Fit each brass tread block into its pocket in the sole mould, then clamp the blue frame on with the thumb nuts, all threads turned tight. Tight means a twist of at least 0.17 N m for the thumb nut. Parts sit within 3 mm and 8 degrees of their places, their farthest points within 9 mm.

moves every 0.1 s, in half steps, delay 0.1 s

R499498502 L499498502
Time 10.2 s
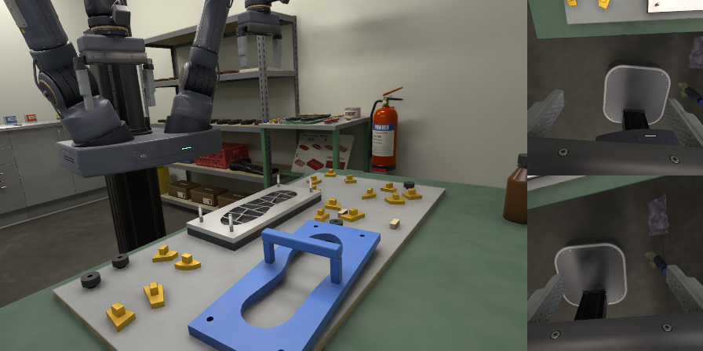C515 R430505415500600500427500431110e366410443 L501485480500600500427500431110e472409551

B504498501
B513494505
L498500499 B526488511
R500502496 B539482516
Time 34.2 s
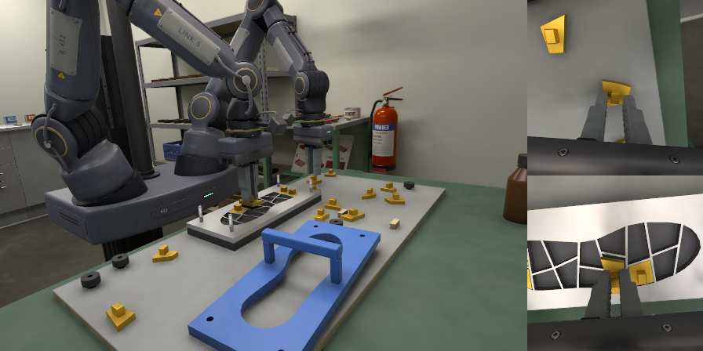C515 R491554408499600500437500422009e432445393 L532557463500600500446500584016e504443512

hold
R498498499
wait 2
R498500499 L498508499
R498504499499502497500 L496518498
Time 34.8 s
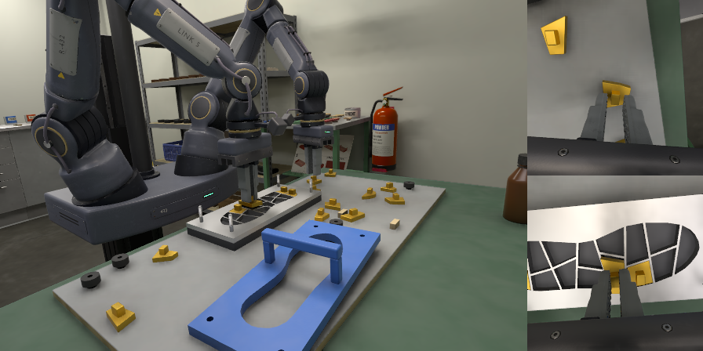C515 R490554407499600500437500422009e432445393 L532557463500600500446501584016e504443512

R498512499 L496520500
R497518501500500500500 L497514501500500500500
R497514501
hold
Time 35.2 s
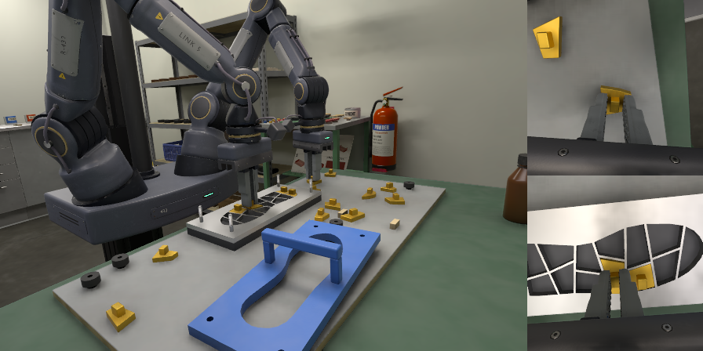C515 R490557407500600500437500423009e433446393 L531561463500600500446500584016e506444510

L498498499
hold
R498500499500500500510 L498498499500500500483
R498500499500500500508
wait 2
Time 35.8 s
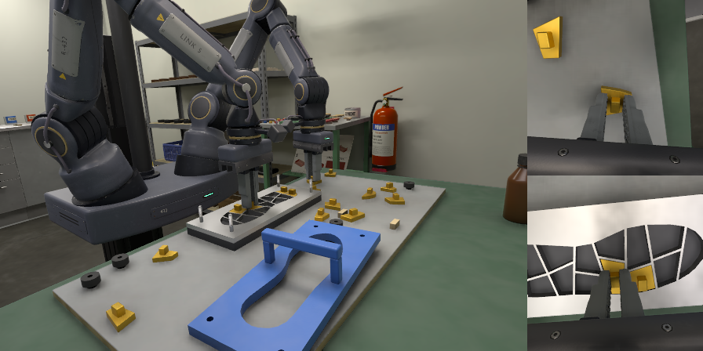C515 R491557407500600500437500423016e434446393 L531561463500600500446500584016e506445510

hold
R497498501
hold
R497492501 L498488499
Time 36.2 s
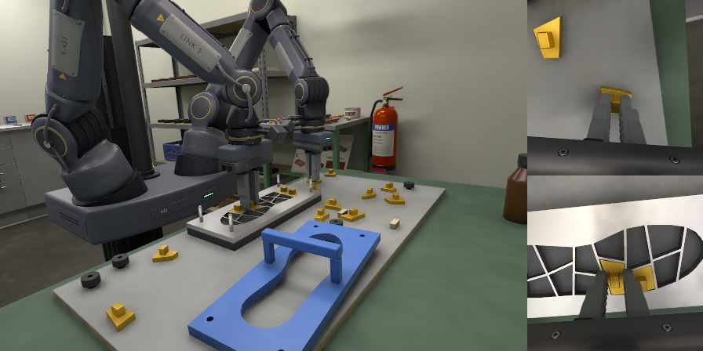C515 R490557407500600500437500423017e434446393 L531561463500600500446500584008e506445510

R498482499 L495472496500496500500
R496462494 L483444473500480500500
R490450483 L468422447500460500500
R473454450 L449426415500438500500
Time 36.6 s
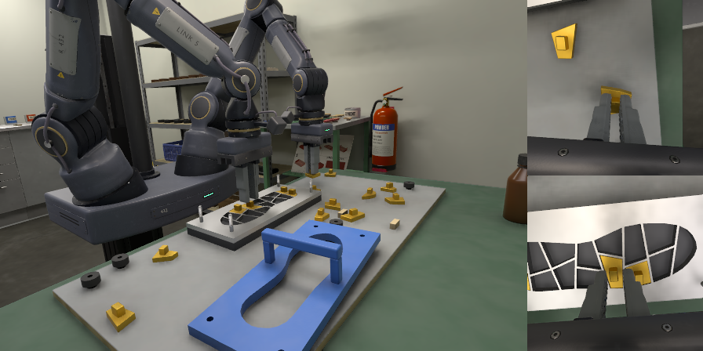C515 R490552406500600500437500423017e432445393 L530553459500600500438500579008e503443511

R458468415 L435446392500420500500
R445484388 L427474380502412501500
R439492377500498500500 L426488377500406500500
R434498372 L426498377499406502500
